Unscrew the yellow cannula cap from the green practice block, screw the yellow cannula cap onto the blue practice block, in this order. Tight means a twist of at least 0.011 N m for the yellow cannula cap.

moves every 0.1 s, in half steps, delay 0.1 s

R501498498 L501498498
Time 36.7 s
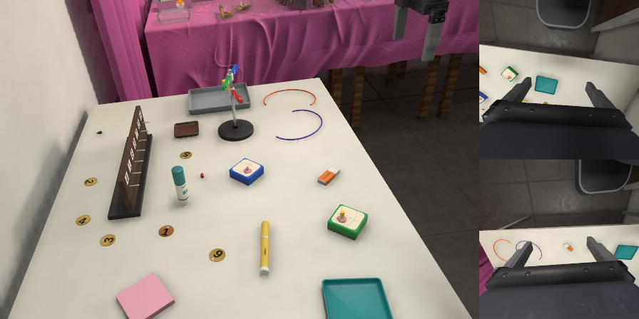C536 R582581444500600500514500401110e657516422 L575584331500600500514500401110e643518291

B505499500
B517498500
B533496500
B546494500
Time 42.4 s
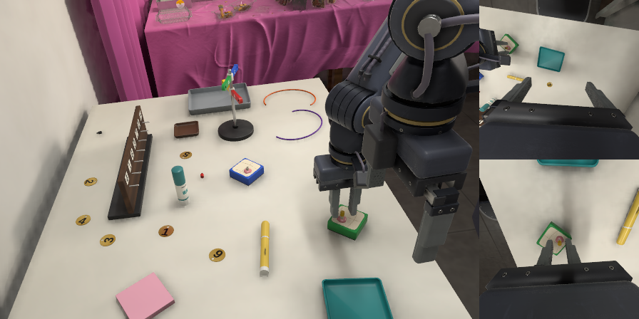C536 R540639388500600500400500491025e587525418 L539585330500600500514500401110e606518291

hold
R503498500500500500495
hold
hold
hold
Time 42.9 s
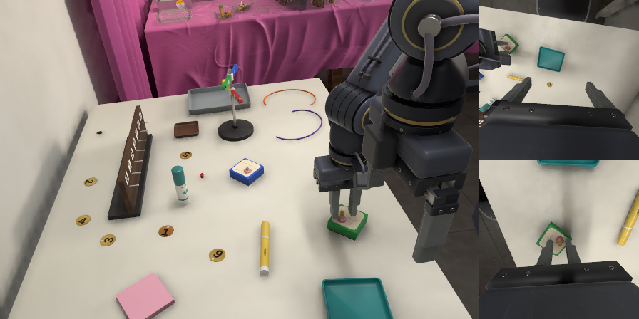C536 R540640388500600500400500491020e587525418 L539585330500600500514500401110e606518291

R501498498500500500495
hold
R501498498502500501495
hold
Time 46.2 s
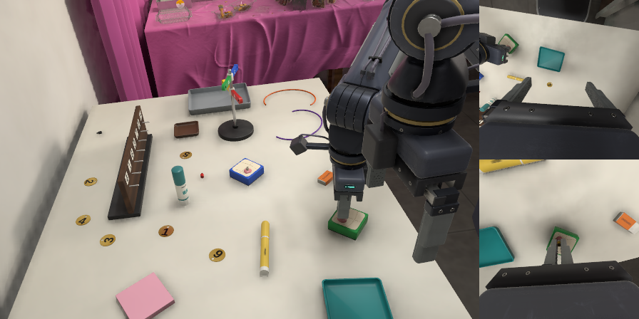C536 R539639388500600500505500600007e582546443 L539585330500600500514500401110e606518291

hold
R501500498
R501498498500508500500
R501498498500544500500
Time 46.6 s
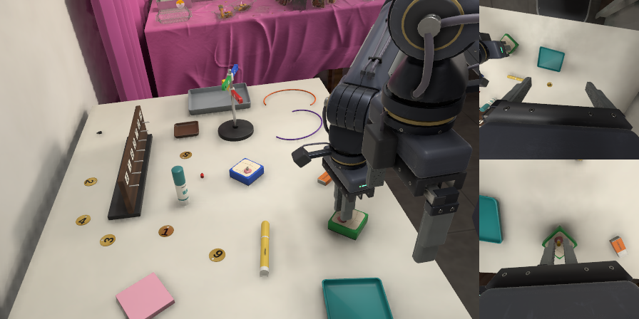C536 R540640388500600500476500597017e582548445 L539585330500600500514500401110e606518291

R501498498500584500500e502484486
R501498498500606500500
R501498498500610500500
R501498498500612500500e504476480
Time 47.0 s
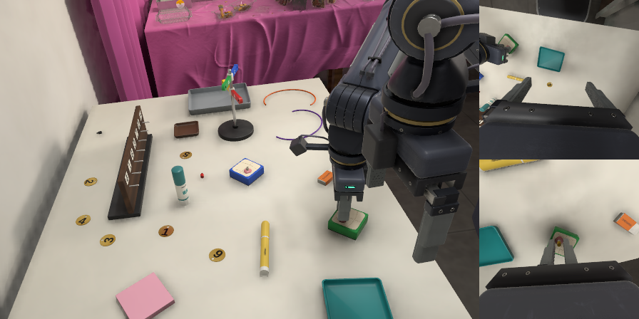C536 R540640388500600500524500597017e582545442 L539585330500600500514500401110e606518291

R501498498500610500500
R503498500502610501500
R501498498502612501500e503478479
R503498497500612500500
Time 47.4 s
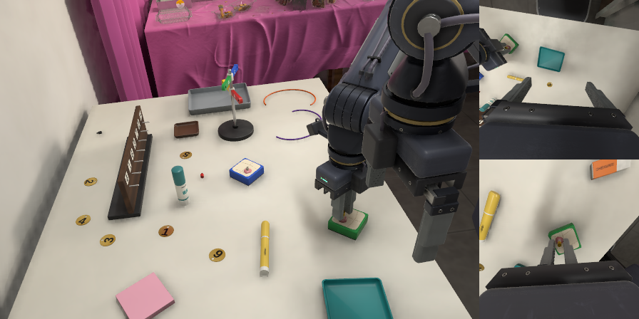C536 R539640388500600500586500551017e583539438 L539585330500600500514500401110e606518291

R503498500500612500500
R503498500500610500500
R503498500500608500500e503486481
R501498498499610502500
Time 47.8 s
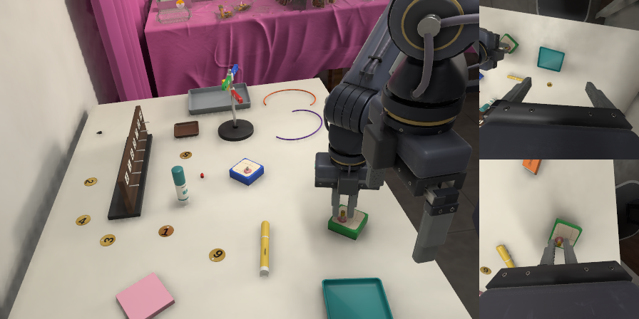C536 R540640388500600500596500473017e584535433 L539585330500600500514500401110e606518291

R501498498502610501500
R501498498500610500500
R501498498500610500500
R503498500500612500500e502490483
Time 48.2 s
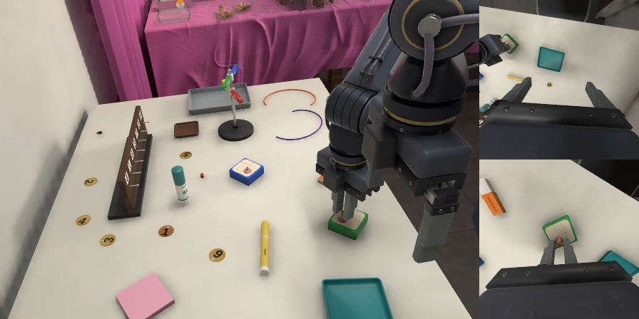C536 R540640388500600500549500413017e585532428 L539585330500600500514500401110e606518291

R503498500500610500500
R501500498500610500500
R501498498500610500500
R501498498502612501500
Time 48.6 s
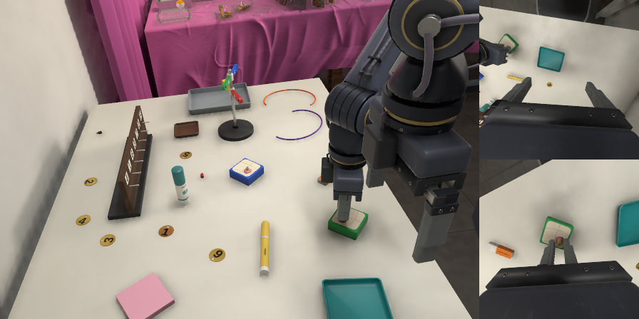C536 R540640388500600500472500404017e586529424 L539585330500600500514500401110e606518291

R503498500502610501500
R501498498499612502500e502492483
R501498498499610502500
R503498500500608500500
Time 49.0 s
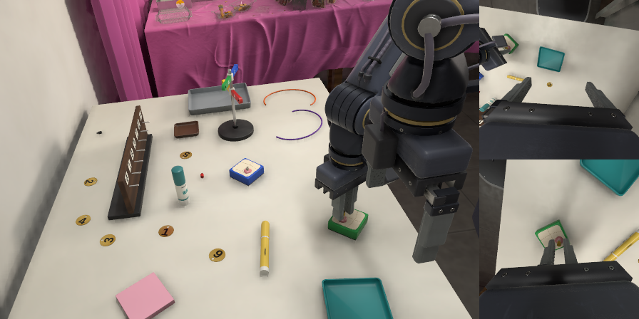C536 R540639388500600500411500454017e586526419 L539584330500600500514500401110e606518291

R504498498500602500500
R501498498500566500500
R501500498500526500500
hold
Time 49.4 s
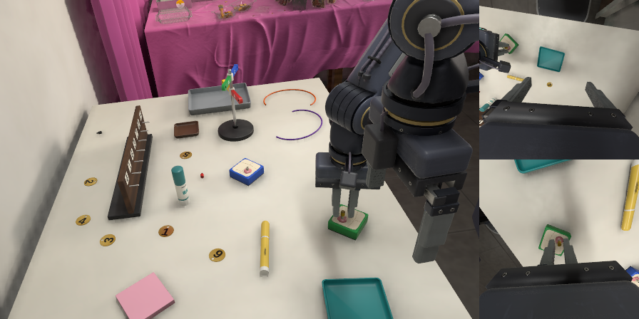C536 R540639388500600500402500519017e587525415 L539585330500600500514500401110e606518291

hold
R503498503
R503498503502500501495
hold
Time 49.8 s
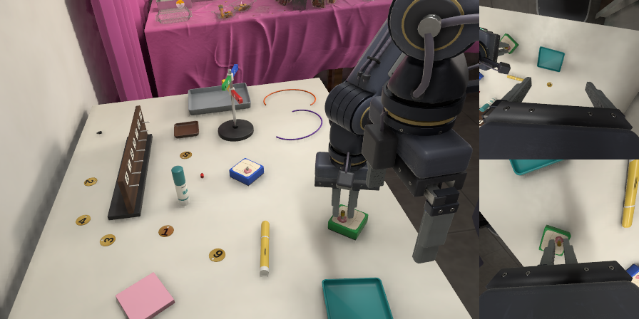C536 R540639388500600500402500520017e587525415 L539585330500600500514500401110e606518291

hold
R501498498500500500497
hold
R503498500500500500497
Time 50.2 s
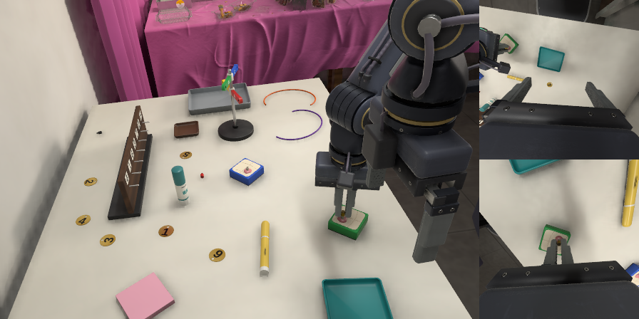C536 R540640388500600500402500521008e587524415 L539585330500600500514500401110e606518291

hold
hold
R503498500500492500500
R503498500500456500500
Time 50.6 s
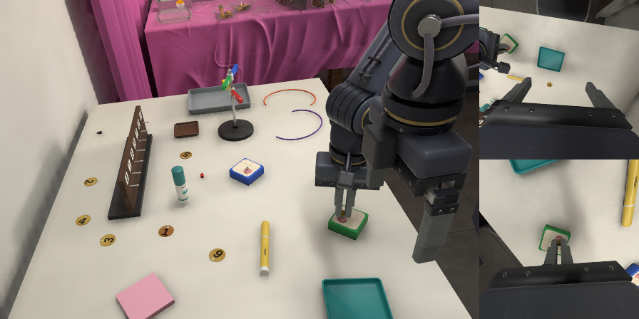C536 R540640388500600500402500519007e587525415 L539585330500600500514500401110e606518291

R501498498500416500500e496510523
R501498498500394500500
R501498498500388500500
R501498498500390500500
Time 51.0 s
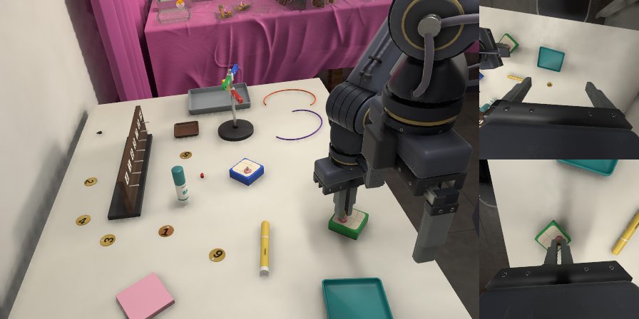C536 R540639388500600500408500462007e587526419 L539585330500600500514500401110e606518291

R503498500501390498500
R503498500501390498500
R503498500500388500500e496516526
R501498498500388500500
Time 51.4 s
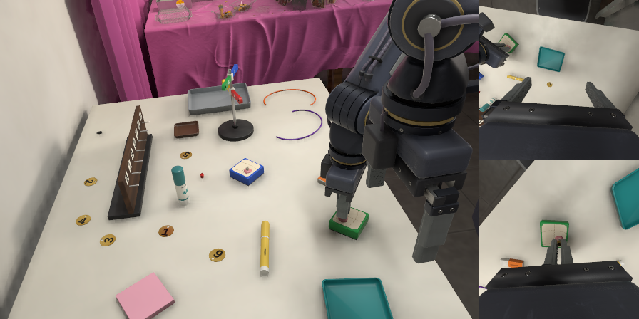C536 R540639388500600500462500407007e586528423 L539585330500600500514500401110e606518291

R503498500500390500500
R501498498500390500500
R501498498500388500500
R501498498501388498500e492520525
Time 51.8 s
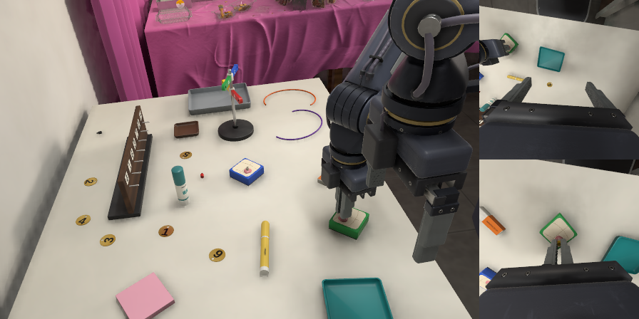C536 R540639388500600500541500409007e586531427 L539584330500600500514500401110e606518291

R500498500500392500500
R500498500500390500500
R503498500502388501500
R503498500502390501500e493520523
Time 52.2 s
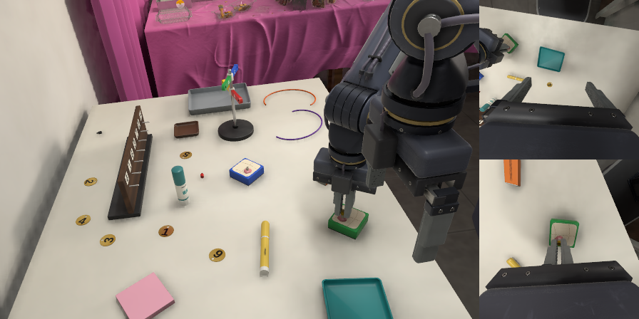C536 R540639388500600500594500465007e585534432 L539585330500600500514500401110e606518291

R501498498500392500500
R501498498500388500500
R501498498500390500500
R501498498500388500500
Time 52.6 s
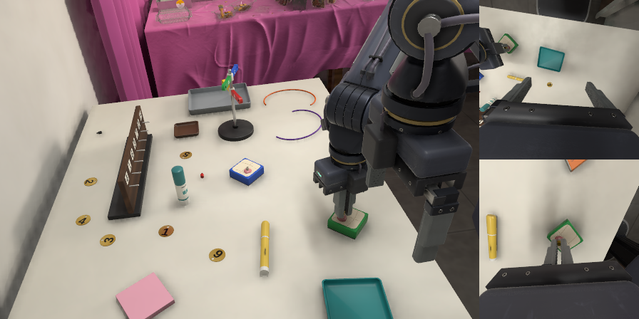C536 R540639388500600500586500550007e584539438 L539585330500600500514500401110e606518291

R501498498500390500500e493528526
R501498498500390500500
R501498498500390500500
R501498498500388500500
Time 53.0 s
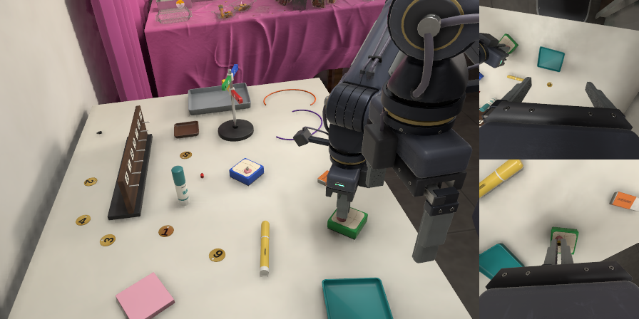C536 R540639388500600500533500594007e583543442 L539585330500600500514500401110e606518291

R501498498500398500510e494528522
R501498498500434500500
R503498500500476500500
hold
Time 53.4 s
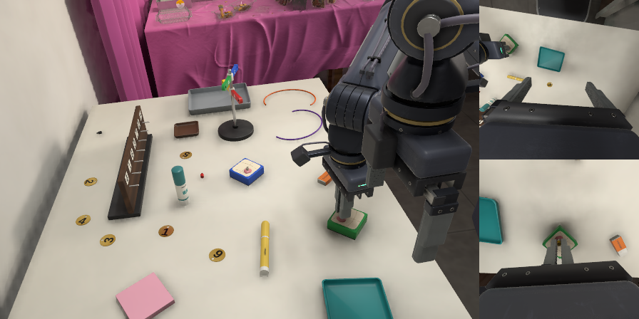C536 R540639388500600500476500597015e582548445 L539585330500600500514500401110e606518291

R503500500500508500500
R501500498500544500500
R501498498502584501500
R503498497502608501500
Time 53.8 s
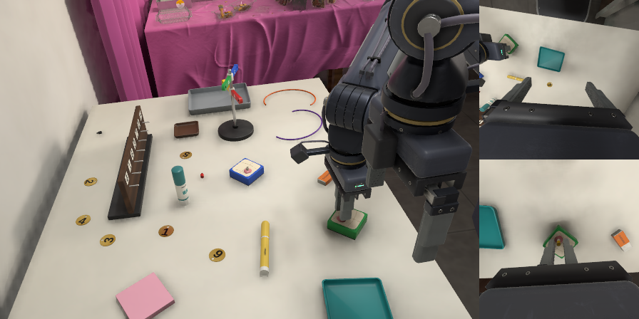C536 R540640388500600500495500600017e582547445 L539585330500600500514500401110e606518291

R503498497499612502500e506478481
R501498498499608502500
R503498500500610500500
R501498498500610500500
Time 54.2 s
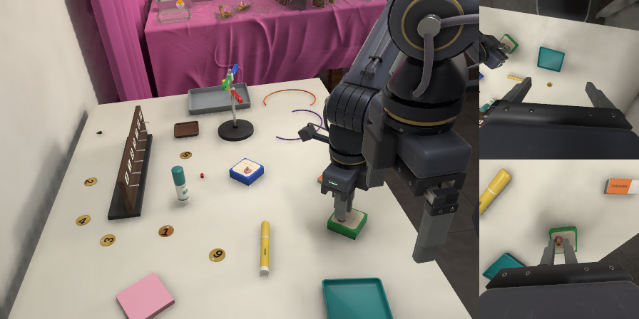C536 R540640388500600500568500573017e583542440 L539585330500600500514500401110e606518291

R501498498500610500500e501482480
R501498498500610500500
R503498500500612500500
R501498498500610500500
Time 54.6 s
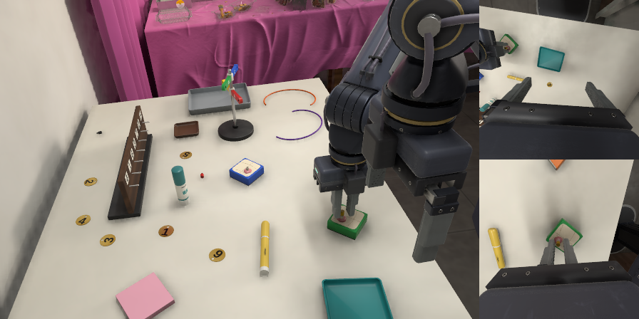C536 R540640388500600500600500503017e584537436 L539585330500600500514500401110e606518291

R503498500500610500500
R501498498500610500500e502486483
R503498500502610501500
R501498498500610500500
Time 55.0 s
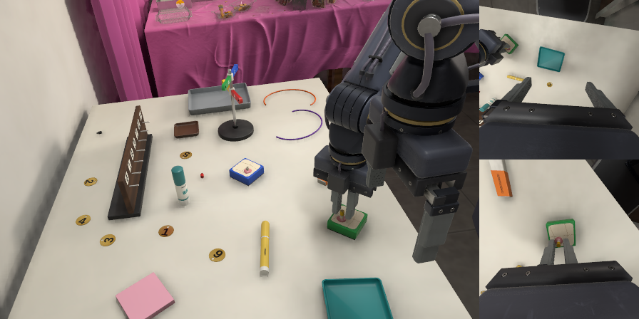C536 R540639388500600500572500430017e585533431 L539584330500600500514500401110e606518291

R501498498500610500500
R501498498500612500500
R503498500500610500500e502490483
R503498500500610500500
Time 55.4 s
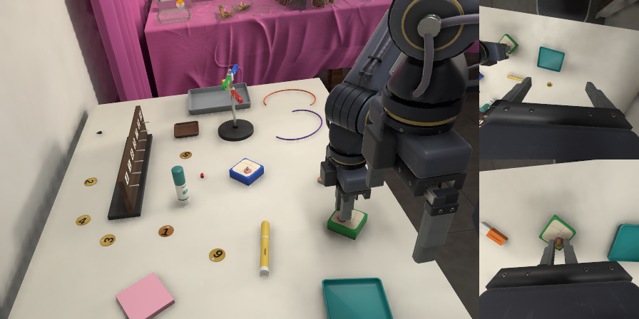C536 R540639388500600500501500400017e585530426 L539585330500600500514500401110e606518291

R503498500500612500500
R501498498502612501500
R501498498502612501500
R501498498499612502500e502492483
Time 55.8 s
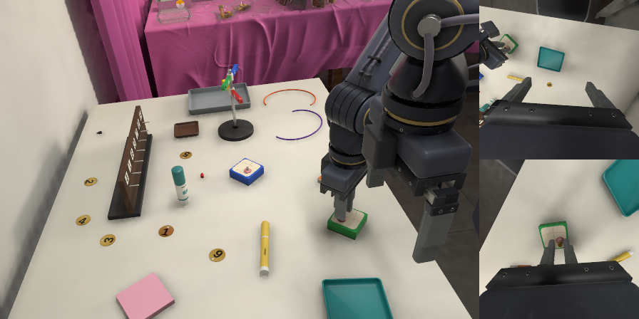C536 R540639388500600500422500437017e586527420 L539585330500600500514500401110e606518291

R503498500499608502500
R503500500500612500500
R503498497500604500500
R501498498500566500500
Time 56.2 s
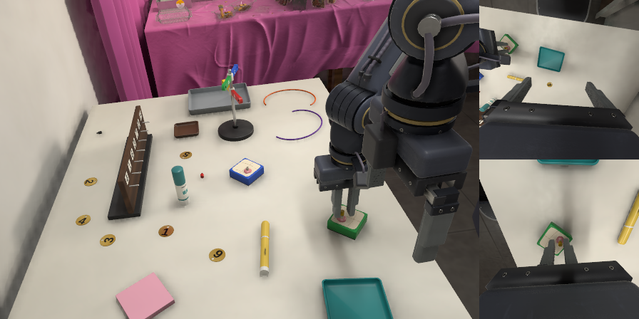C536 R540639388500600500400500510017e587525416 L539585330500600500514500401110e606518291

hold
hold
hold
R500498500
R499498502502500501495
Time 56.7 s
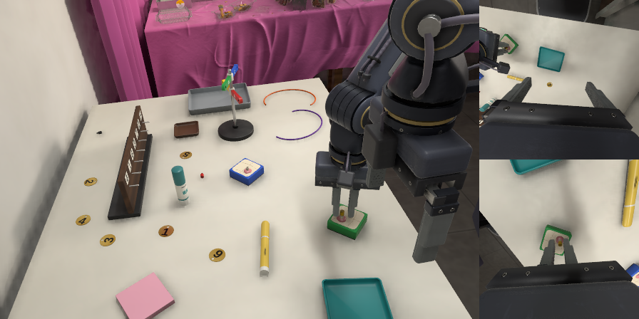C536 R540639388500600500402500520017e587525416 L539585330500600500514500401110e606518291

hold
R501500498500500500500
hold
R501498498500500500496
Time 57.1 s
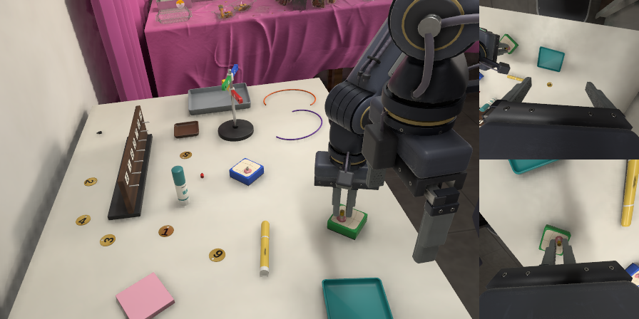C536 R539640388500600500402500521012e587525416 L539585330500600500514500401110e606518291

R502498501
R503498500500500500497
hold
R503498500500492500500
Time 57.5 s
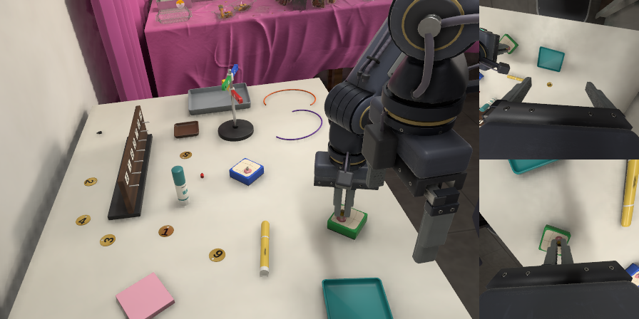C536 R539640388500600500402500521007e587525416 L539585330500600500514500401110e606518291

R503498500500456500500
R503498500500416500500e497510521
R501498498500396500500
R501498498500390500500
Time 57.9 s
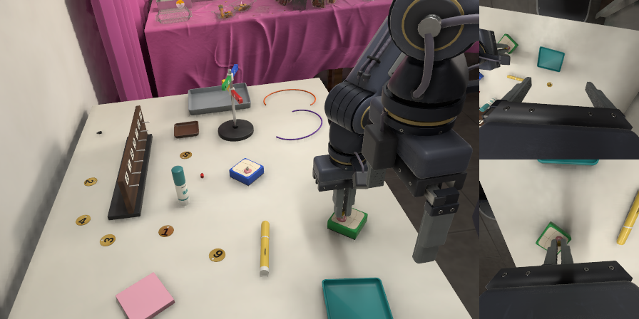C536 R539640388500600500402500481007e587525418 L539585330500600500514500401110e606518291

R501498498500388500500
R501498498500390500500
R501498498500390500500e495516524
R501498498500390500500
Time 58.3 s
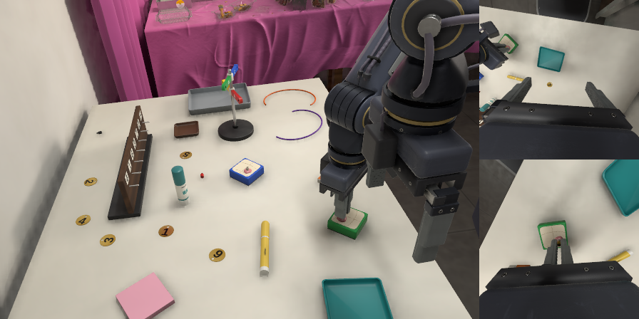C536 R539639388500600500454500411007e586528423 L539585330500600500514500401110e606518291

R503498500500390500500
R503498500500390500500
R501498498500390500500
R501498498500390500500e492518525
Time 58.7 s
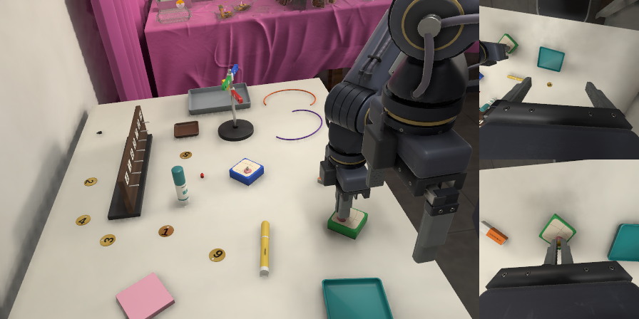C536 R539639388500600500530500405007e585531427 L539584330500600500514500401110e606518291

R501498498502388501500
R501498498502390501500
R503498500500390500500
R503498500500390500500e495522524
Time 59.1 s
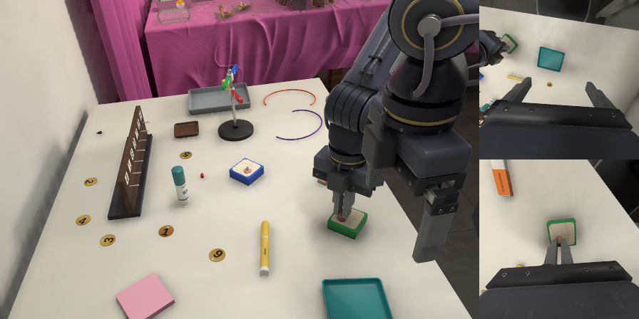C536 R539639388500600500584500446007e585533431 L539585330500600500514500401110e606518291

R501498498500388500500
R501498498500390500500
R501498498500390500500
R501498498502390501500e493524523
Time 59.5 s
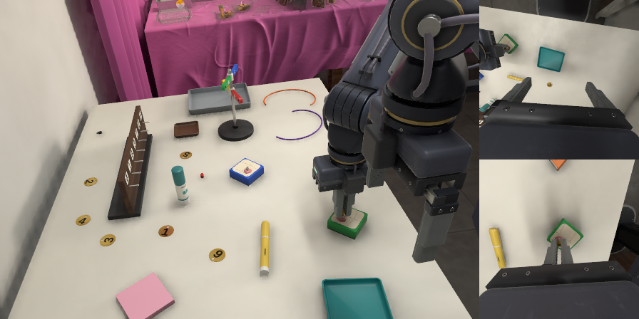C536 R539639388500600500597500522007e584537436 L539585330500600500514500401110e606518291

R501498498502388501500
R501498498500390500500
R501498498500392500500
R503498497500390500500e493530523
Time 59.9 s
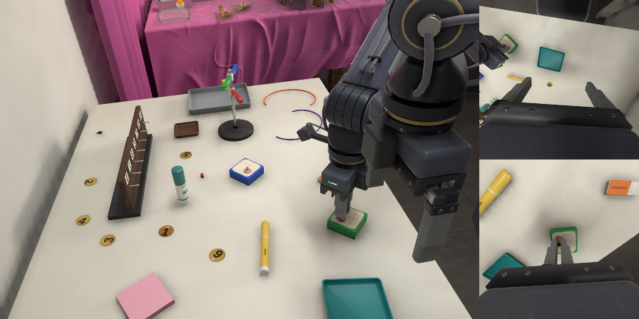C536 R539639388500600500552500585007e583542440 L539585330500600500514500401110e606518291

R503498497500388500500
R503498500500394500510
R503498500500432500500
hold
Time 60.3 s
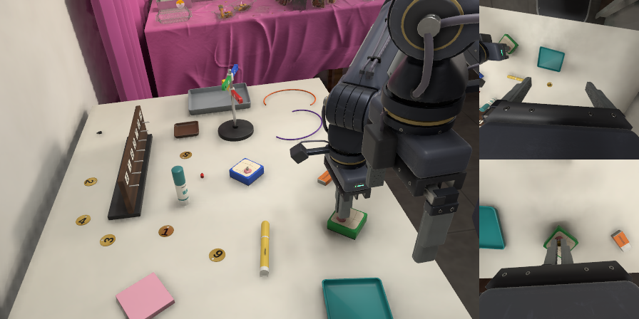C536 R539639388500600500480500598008e582547445 L539585330500600500514500401110e606518291

hold
R501500498500508500500
R501500498500544500500
R501498498500584500500e502484486
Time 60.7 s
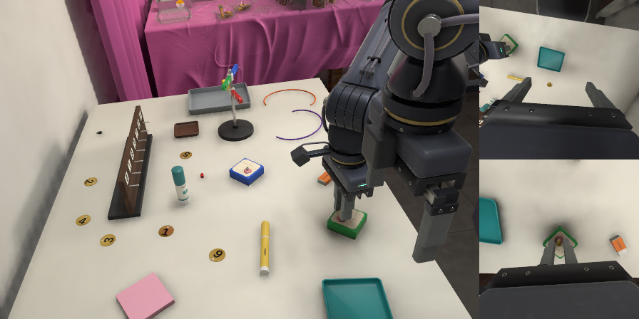C536 R540640388500600500481500598017e582548445 L539585330500600500514500401110e606518291

R501496498502606501500
R501498498500610500500
R501498498500610500500
R503498500500610500500e503480481
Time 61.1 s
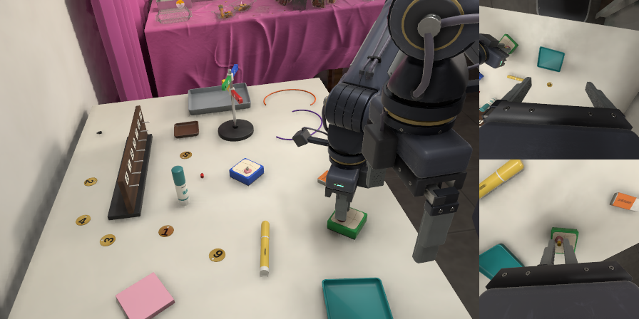C536 R539640388500600500560500580017e583542440 L539585330500600500514500401110e606518291

R503498500502610501500
R501498498502612501500
R501498498500610500500
R501498498499610502500e504484483
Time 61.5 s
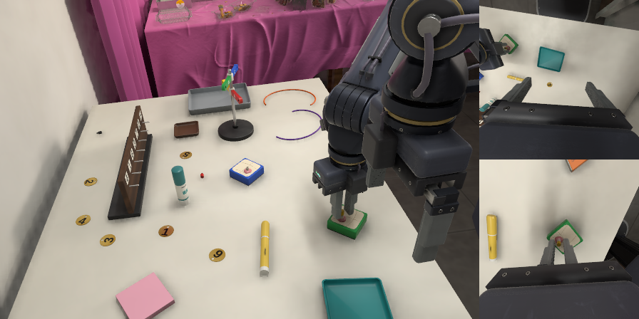C536 R539639388500600500599500512017e584537435 L539585330500600500514500401110e606518291

R503498500499610502500
R503498500500610500500
R501498498500608500500
R501498498500612500500
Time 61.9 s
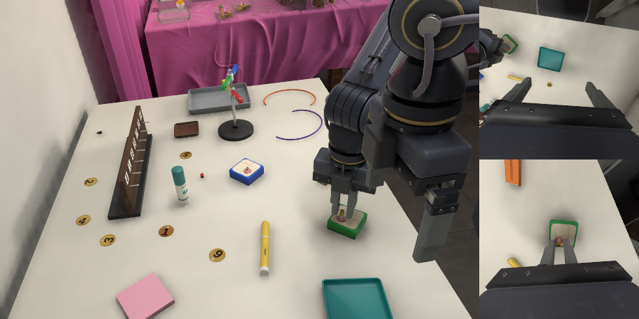C536 R539639388500600500584500446017e585534432 L539585330500600500514500401110e606518291

R503498500500610500500
R503498500500612500500e500490482
R500498500500610500500
R502500501500610500500
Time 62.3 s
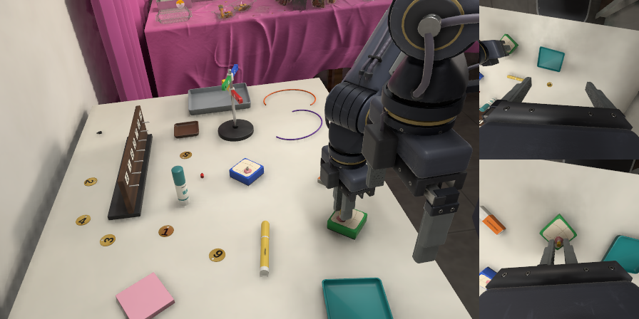C536 R539639388500600500510500401017e585530427 L539585330500600500514500401110e606518291

R501498498500610500500
R503498497500608500500
R501498498500610500500
R502498501502610501500e502492483
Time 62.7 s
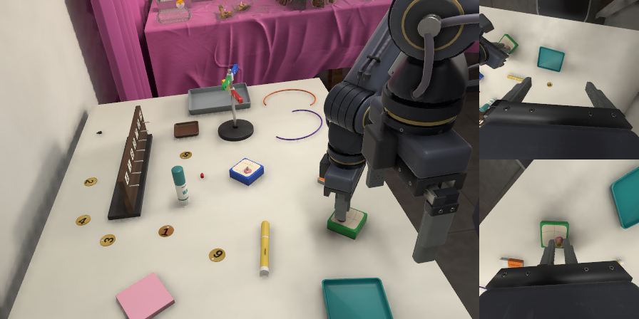C536 R539639388500600500445500416017e586528423 L539585330500600500514500401110e606518291

R502498501502612501500
R503498500500608500500
R503498497499610502500
R501498498499602502500
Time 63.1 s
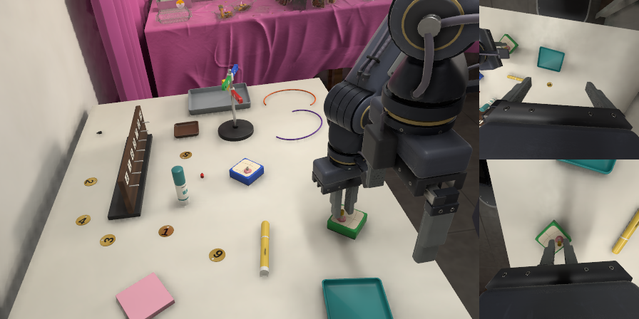C536 R539639388500600500402500481017e586526419 L539585330500600500514500401110e606518291

R501500498500568500500
hold
hold
R503498500
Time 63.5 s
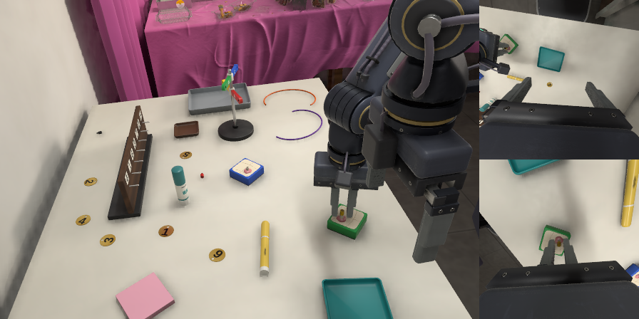C536 R539640388500600500402500520017e587525416 L539585330500600500514500401110e606518291

hold
R503496500
R504496501500500500495
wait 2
R500498500502500501497
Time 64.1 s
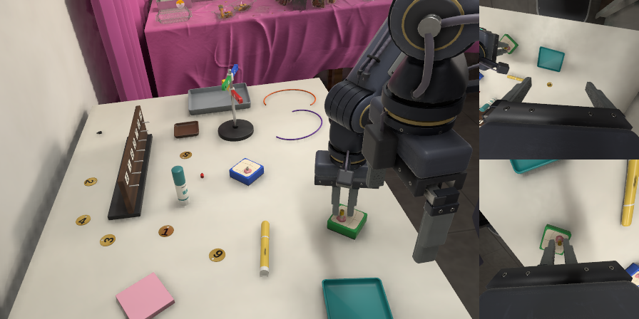C536 R540639388500600500402500520012e587525416 L539585330500600500514500401110e606518291

hold
R501498498500500500497
hold
hold
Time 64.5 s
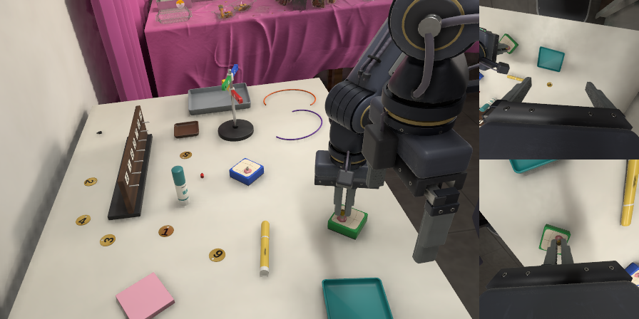C536 R540639389500600500402500520007e587525416 L539585330500600500514500401110e606518291

R501498498500492500500
R501498498500456500500
R501498498500416500500e497510521
R501498498500396500500
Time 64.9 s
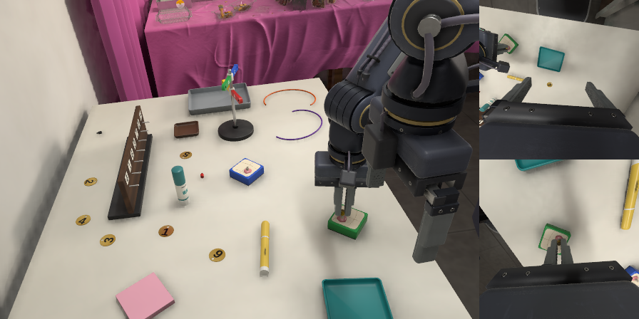C536 R539639389500600500400500508007e587525416 L539585330500600500514500401110e606518291

R503498500500390500500
R503500500500390500500
R503500500500390500500
R503500500500390500500e493514526
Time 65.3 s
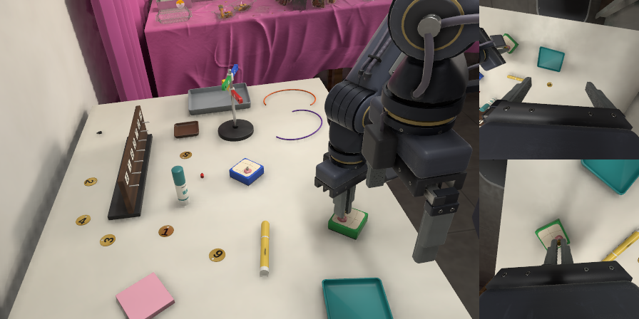C536 R539639388500600500429500429007e587527422 L539584330500600500514500401110e606518291

R503500500500388500500
R503500500501390498500
R503500500501390498500
R503500500501390498500
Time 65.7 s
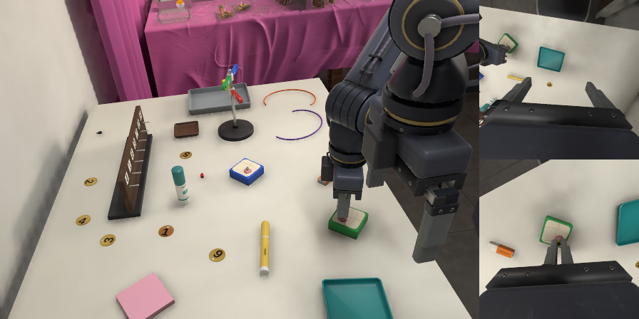C536 R539639388500600500491500400007e586529426 L539585330500600500514500401110e606518291

R503500500500388500500e495518524
R503500500500388500500
R502500501500388500500
R502500501501390498500
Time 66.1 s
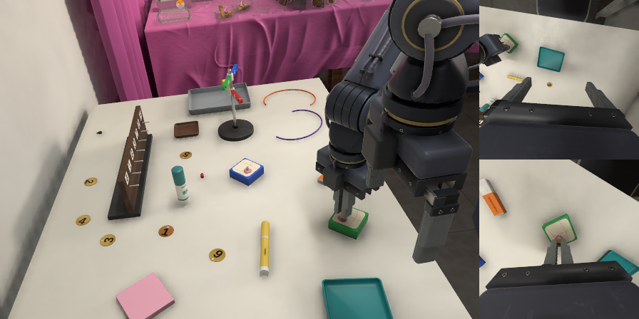C536 R540639388500600500565500424007e585532430 L539585330500600500514500401110e606518291

R500500500501388498500e493522523
R500500500502390501500
R500500500500390503500
R501500498500388500500e492522525
